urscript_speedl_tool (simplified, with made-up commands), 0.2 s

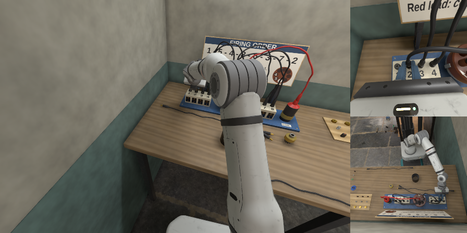R 126 485 776, 21 75 63, 95 0 -32, 13. Base. Camera 599, 0 68 73, 100 0 0

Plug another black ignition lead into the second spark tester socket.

speedl(in_tool([-0.038, 0.000, 0.066, 0.00, 0.00, 0.00]), a=5)
rq_move(255)
set_base([0.000, 0.000, 0.00])
